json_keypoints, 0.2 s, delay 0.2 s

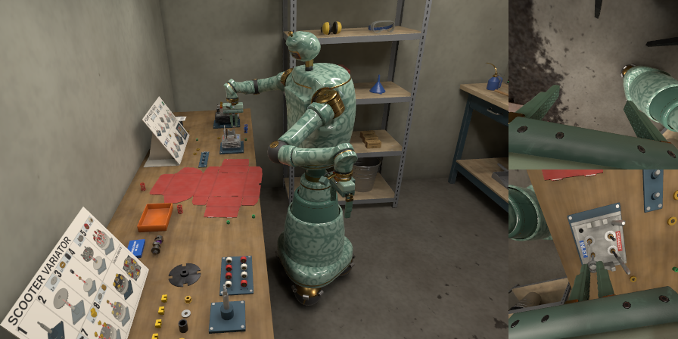R 386 -293 138, 1 2 -100, 98 -20 0, 13. L 154 573 83, 0 0 -100, 0 -100 0, 110. Base. Camera 711 1599 832, -20 -87 -46, -97 24 -4
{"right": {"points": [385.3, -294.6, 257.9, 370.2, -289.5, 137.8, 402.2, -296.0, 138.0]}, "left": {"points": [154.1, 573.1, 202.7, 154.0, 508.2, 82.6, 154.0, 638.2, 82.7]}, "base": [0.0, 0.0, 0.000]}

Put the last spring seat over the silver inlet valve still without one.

{"right": {"points": [384.7, -294.0, 245.4, 375.8, -290.2, 125.4, 395.4, -294.1, 125.4]}, "left": {"points": [154.4, 573.2, 202.8, 154.3, 508.4, 82.7, 154.3, 638.4, 82.9]}, "base": [0.1, 0.0, 0.000]}
